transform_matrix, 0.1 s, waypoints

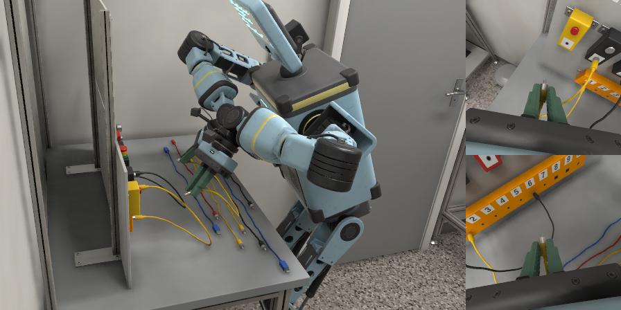R 418 10 171, 63 -20 -75, -30 -95 1, 12. L 442 315 235, 61 25 -75, 39 -92 2, 13. Base. Camera 623 1333 848, -24 -87 -44, -97 23 7
right matrix: 0.715 -0.300 0.631 0.418 -0.220 -0.954 -0.204 0.010 0.663 0.007 -0.748 0.171; gripper: 0.012
left matrix: 0.689 0.392 0.609 0.442 0.306 -0.920 0.246 0.315 0.657 0.017 -0.754 0.235; gripper: 0.013
base: 0.000 0.000 0.000

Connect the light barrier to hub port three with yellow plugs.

right matrix: 0.737 -0.119 0.665 0.438 -0.085 -0.993 -0.083 0.053 0.670 0.005 -0.742 0.167; gripper: 0.000
left matrix: 0.719 0.259 0.645 0.452 0.200 -0.966 0.165 0.319 0.666 0.010 -0.746 0.247; gripper: 0.000
base: 0.000 0.001 -0.001
